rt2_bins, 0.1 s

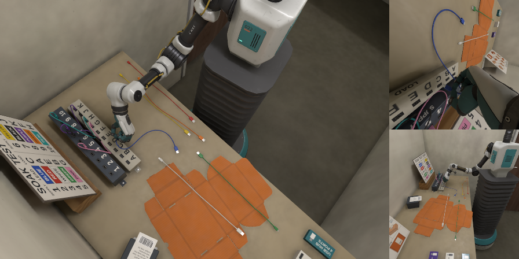R 555 -280 920, 71 -19 -67, -6 94 -34, 0, tips 18 38 107, 19 52 109, 7 45 64, -10 43 57, -22 41 52. Base. Camera 805 127 2041, -39 -13 -91, -53 84 11

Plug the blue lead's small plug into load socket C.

0 131 129 129 135 119 121 255 128 128 128 128 128 128 128 128 128 128 128 128 128 128 128 128 128 128
